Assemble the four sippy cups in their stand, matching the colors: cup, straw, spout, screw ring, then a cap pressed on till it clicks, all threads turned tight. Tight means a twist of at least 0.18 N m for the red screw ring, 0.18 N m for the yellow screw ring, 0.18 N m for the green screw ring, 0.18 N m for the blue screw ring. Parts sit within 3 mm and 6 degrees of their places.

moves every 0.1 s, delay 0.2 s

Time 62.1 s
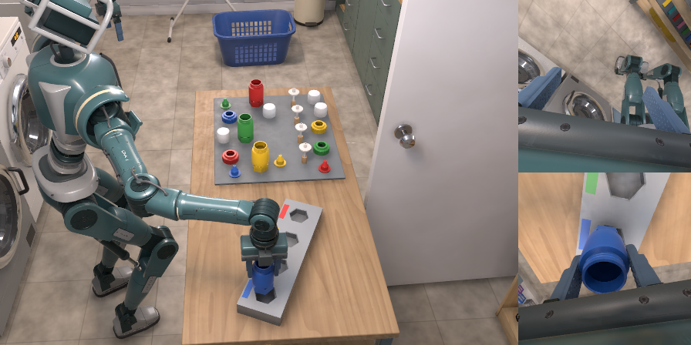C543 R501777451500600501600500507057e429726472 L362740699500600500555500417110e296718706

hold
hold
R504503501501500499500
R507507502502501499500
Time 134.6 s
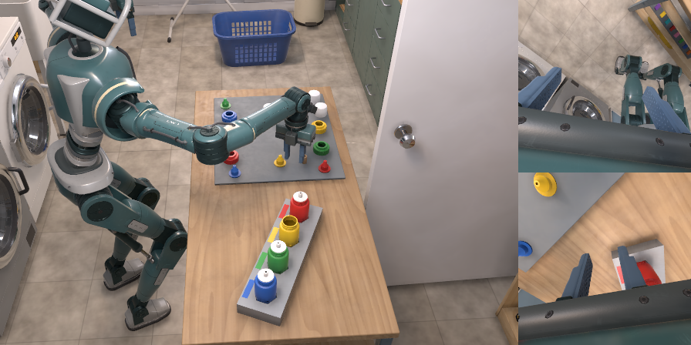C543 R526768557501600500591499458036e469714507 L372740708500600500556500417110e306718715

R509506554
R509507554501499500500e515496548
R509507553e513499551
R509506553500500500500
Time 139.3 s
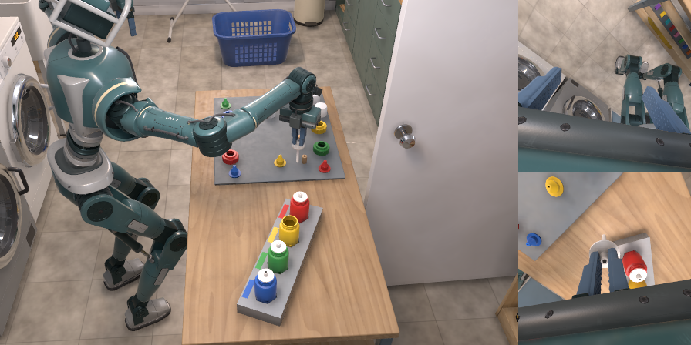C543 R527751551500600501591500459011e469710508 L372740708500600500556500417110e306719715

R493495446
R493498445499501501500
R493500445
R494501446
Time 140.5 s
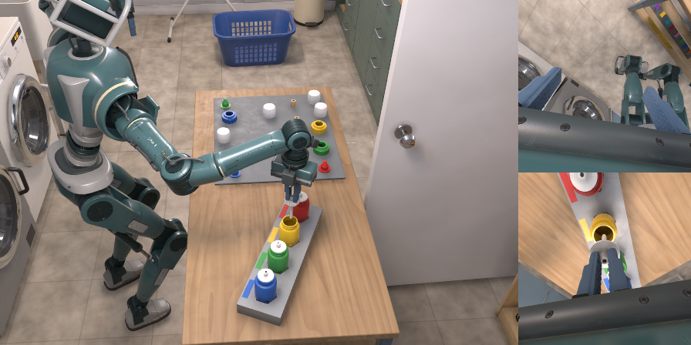C543 R521754497500600500591500458011e450723487 L372740708500600500556500417110e306719715

hold
R499502501
R498506502
R498512501
R499518500
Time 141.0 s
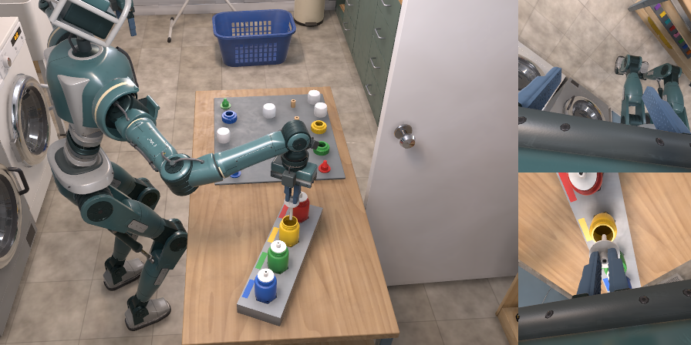C543 R520755497500600500591500458011e449723487 L372740708500600500556500417110e306719715

R499525500
R500530500e494508497
R500529500e495508498
R500525500
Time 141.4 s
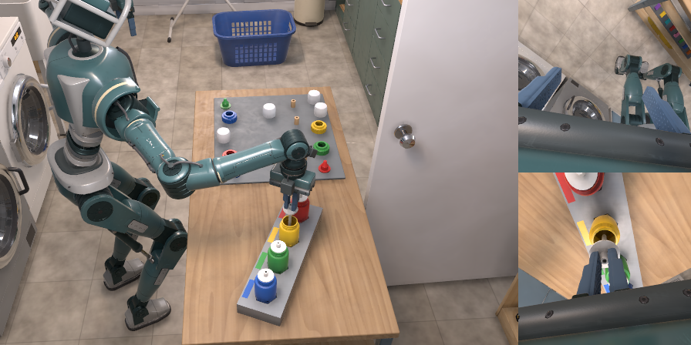C543 R520763497500600500591500458011e448725486 L372740708500600500556500417110e306719715

R500517500
R499512500500499499500
R500506500
hold
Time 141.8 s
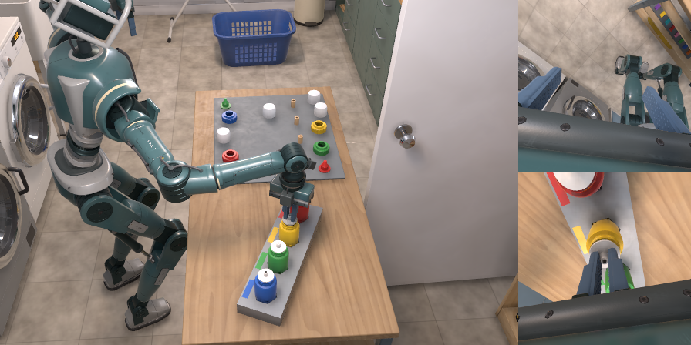C543 R520773497500600500591500458011e446727485 L372740708500600500556500417110e307719715

hold
hold
R500501500500501500513
hold
R500501500500500500500
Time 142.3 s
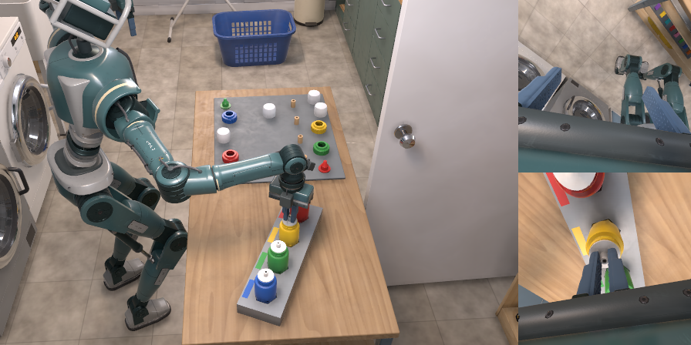C543 R520774497501600500591499459011e446727484 L372740708500600500556500417110e307719715

hold
R499495501
R499486502
R495480509500500500526
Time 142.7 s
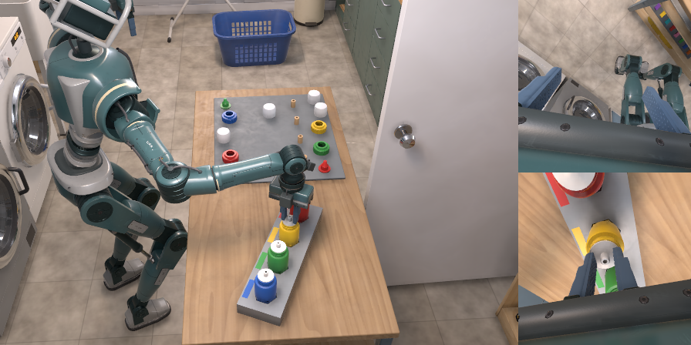C543 R520774497501600500591499459024e446727484 L372740708500600500556500417110e307719715

R490481520
R483487532
R478494542
R474500548e495506499
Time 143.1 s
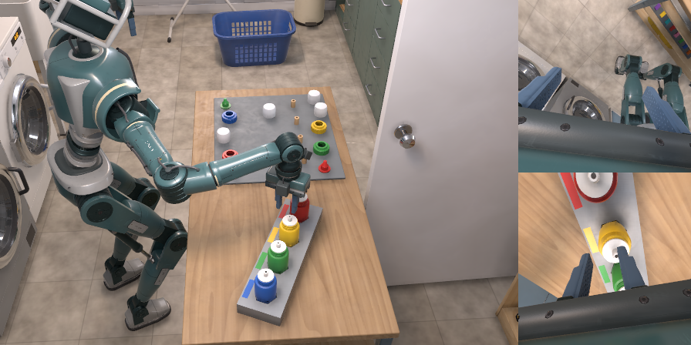C543 R517767503501600500591499459039e445727484 L372740708500600500556500417110e307719715

R473505551
R473509551501500500500
R473516549
R474518549
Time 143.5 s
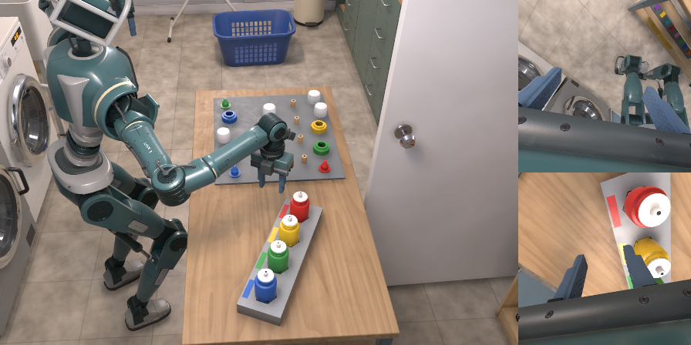C543 R506767523501600499591499459050e444729483 L372740708500600500556500417110e306718715

R474520549
R473520549501500500500
R473520548
R474519548
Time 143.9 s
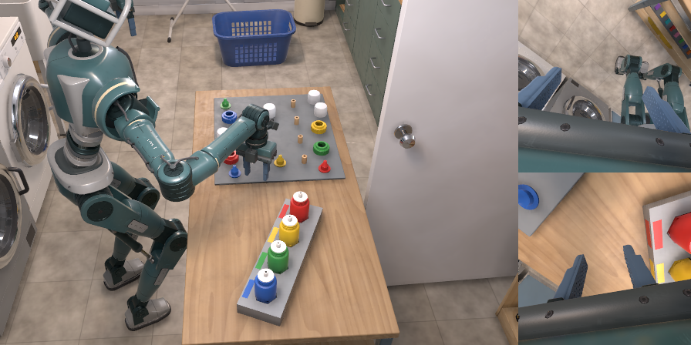C543 R495775543500600499591499458050e446726485 L372740708500600500556500417110e306718715

R474519548
R476518545502499500500
R479517539e524485525
R484513530
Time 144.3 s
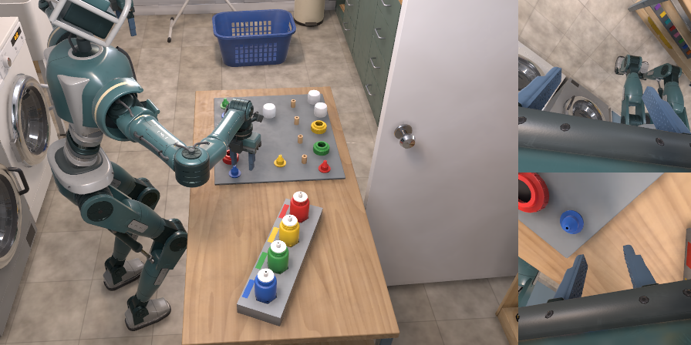C543 R484783563500600499591499458050e456721492 L372740708500600500556500417110e306718715

R490508520
R494505510500500501500
R498502504
hold
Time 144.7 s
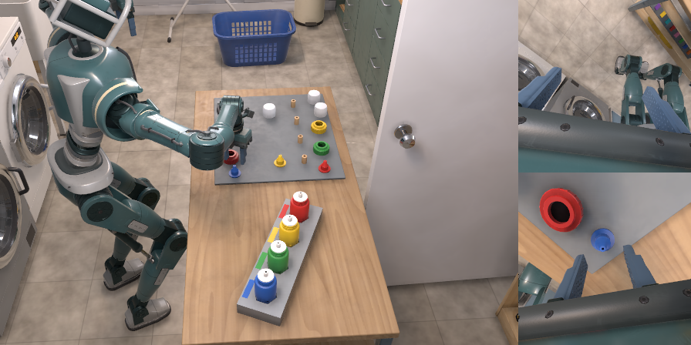C543 R478787575501600500591499459050e465716502 L372740708500600500556500417110e306719715

hold
hold
R500508499
R501517499e502509501
R501525499
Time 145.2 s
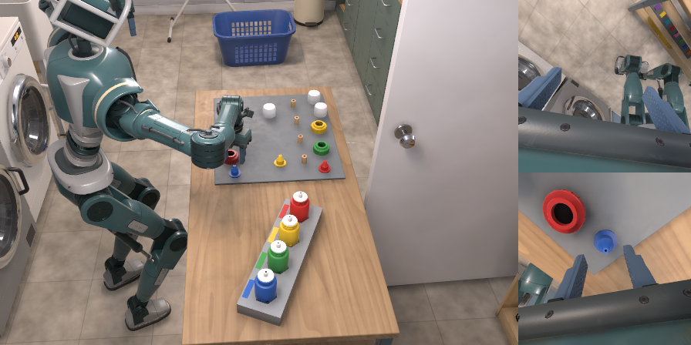C543 R477788575500600500591500459050e466716503 L372740708500600500556500417110e306719715

R500528498501500500483
R500523499
R500515500500500500475
hold
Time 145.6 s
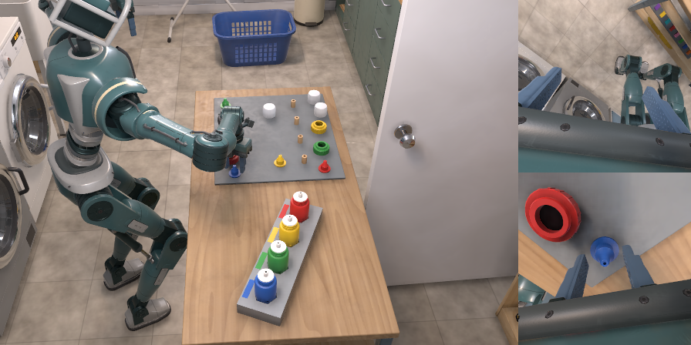C543 R478798574500600501591500459043e467719504 L372740708500600500556500417110e306718715

hold
hold
R500490500
R500480499500500500496
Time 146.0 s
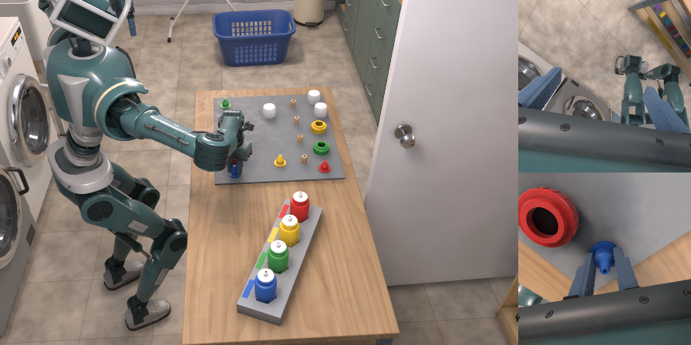C543 R478801575500600500591500459025e468720505 L372740708500600500556500417110e306718715

R502472494
R503468487
R506472473
R509479459
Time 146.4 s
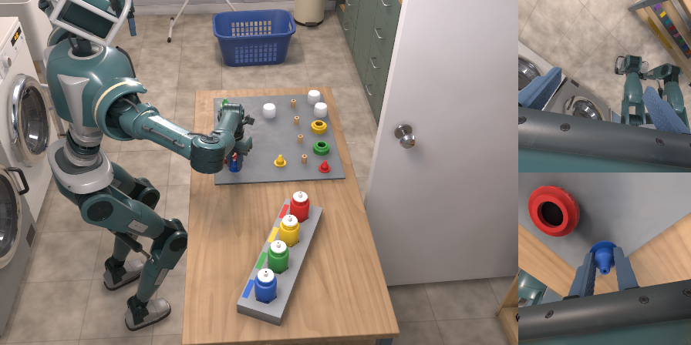C543 R478792573500600500591500459025e465719502 L372740708500600500556500417110e306718715

R510484451
R510486448499501500500e457521469
R511486447e460522475
R511486447e463522481
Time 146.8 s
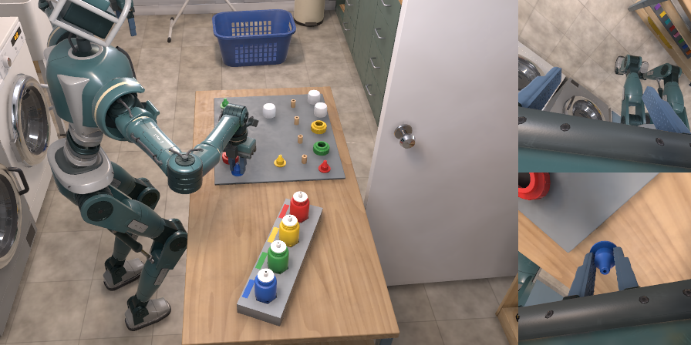C543 R482783556500600501591501459025e452723489 L372740708500600500556500417110e306718715

R511486447e467518486
R511486447e473515491
R512486446
R512486446e481500494
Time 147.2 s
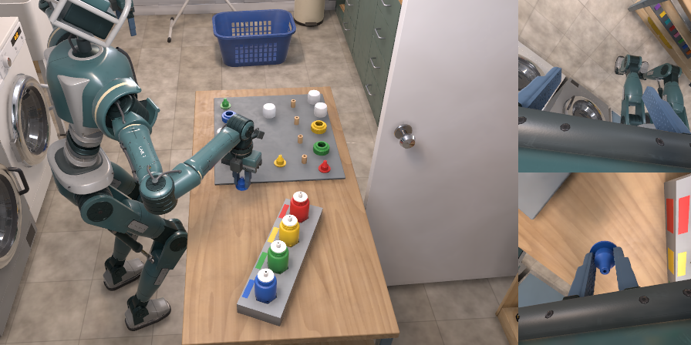C543 R486777533500600502591501459025e435732480 L372740708500600500556500417110e306719715

R511486447e482489493
R511486447498500501500e487483494
R511486447e489482495
R511486447e494482497
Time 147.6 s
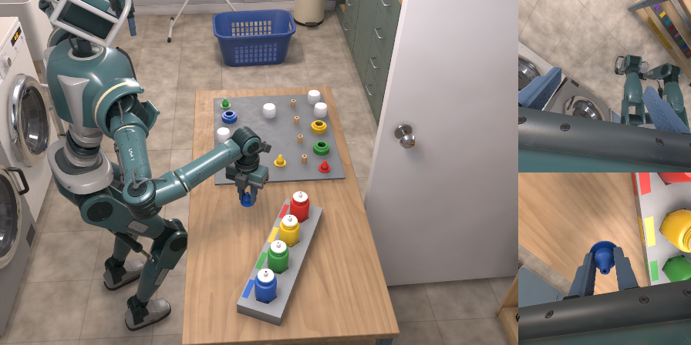C543 R490771511500600502591500459025e426733476 L372740708500600500556500417110e306719715

R512487447e496485498
R512489447e501492500
R512493447
R511497446
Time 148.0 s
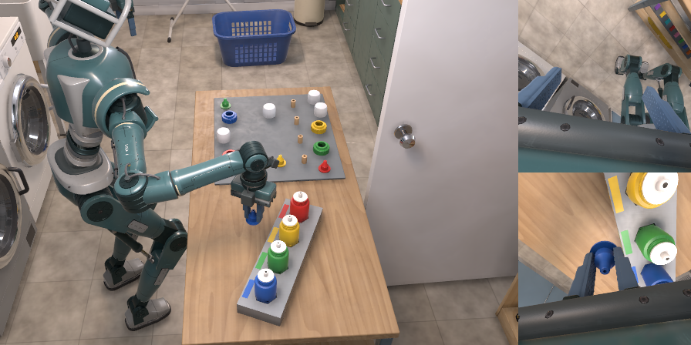C543 R495766488500600501591501459025e423726475 L372740708500600500556500417110e306719715

R511499446
R511501448499500500500
R511503454e520498506
R509505462e521500506
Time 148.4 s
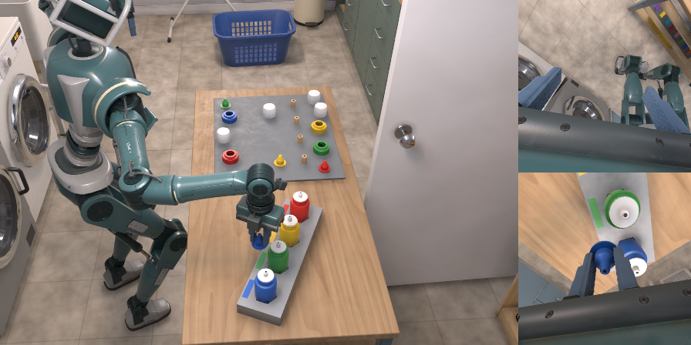C543 R500764466500600501591500459025e426724476 L372740708500600500556500417110e306718715

R507505473499500500500
R505504483
R503503493
R501501498
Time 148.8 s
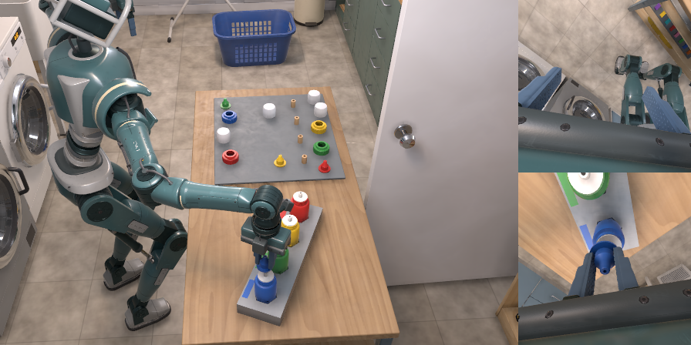C543 R503766451500600501591500459025e433723478 L372740708500600500556500417110e306719715

hold
hold
R501505501501500499500
R501509501
R500513500501500499500
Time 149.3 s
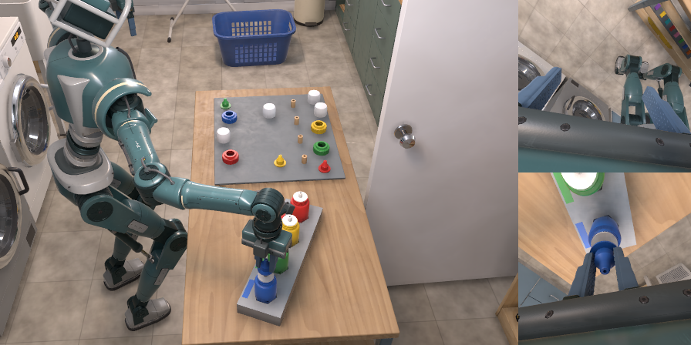C543 R503766450500600500591500459025e434723479 L372740708500600500556500417110e306719715

R500514500
R500512500
R500508500
R500504500
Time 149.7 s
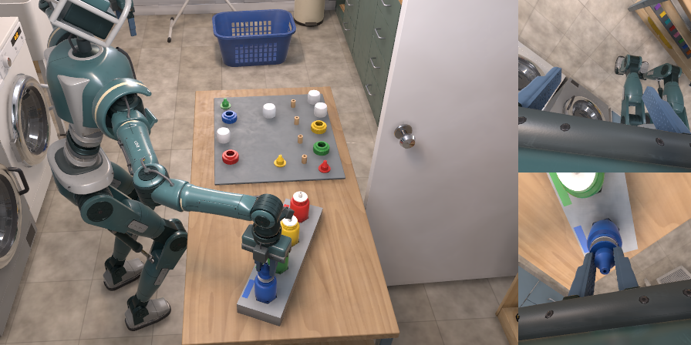C543 R503771450502600501591499459025e433724478 L372740708500600500556500417110e306719715

R500502500
hold
hold
R500501500500500500513
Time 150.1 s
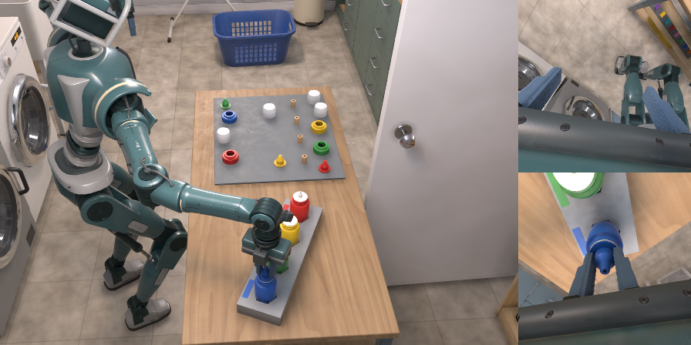C543 R503773450502600501591499458025e433724478 L372740708500600500556500417110e306719715

hold
hold
hold
R500495500
R500486500
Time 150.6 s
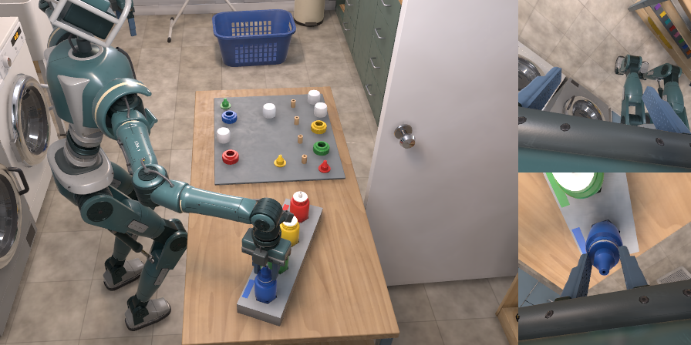C543 R503774450502600501591499458038e433724478 L372740708500600500556500417110e306719715

R501477503500500500512
R501470509
R502474520e500500499
R503484533e497502498
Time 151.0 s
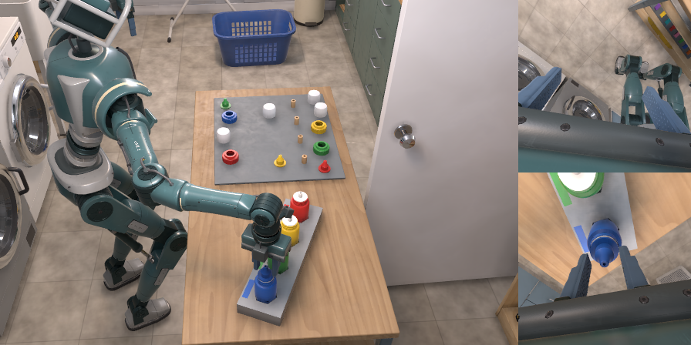C543 R503768450502600502591499459044e433723478 L372740708500600500556500417110e306719715

R505494544e495503497
R505499552e496502498
R505502555500500500500e500502499
R505505556e503501500
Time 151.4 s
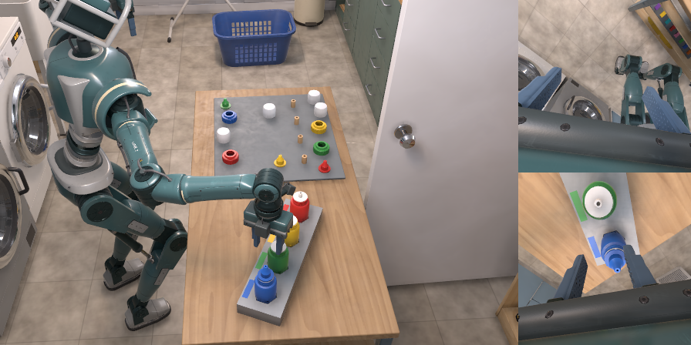C543 R505761463502600501591499459050e432723478 L372740708500600500556500417110e306719715

R506506557e508500502
R506506556e512499504
R506506556500500500500e515499505
R506506556e518498507
